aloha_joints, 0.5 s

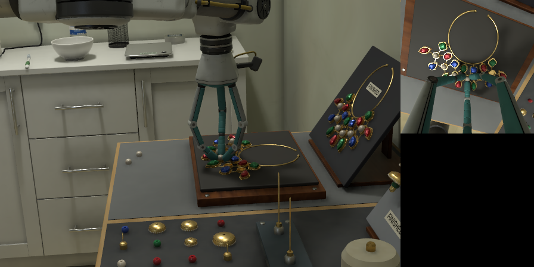R joints 99 23 -104 81 -84 79 -25, 578 -12 39, 0 0 -100, -14 -99 0, 10, tips 0 -11 199, 10 6 199, -10 6 199. Torso joints 292. Base. Camera 569 -1212 489, -2 95 -32, 100 1 -4
[1.732, 0.395, -1.813, 1.411, -1.474, 1.371, -0.437, 0.06, 0.000, -0.011, 0.199, 0.010, 0.006, 0.199, -0.010, 0.006, 0.199, 0.292, 0.000, 0.000, 0.000]

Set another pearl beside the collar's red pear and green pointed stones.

[1.748, 0.399, -1.804, 1.424, -1.464, 1.387, -0.428, 0.08, 0.000, -0.013, 0.199, 0.011, 0.007, 0.199, -0.011, 0.007, 0.199, 0.292, 0.000, 0.000, 0.000]
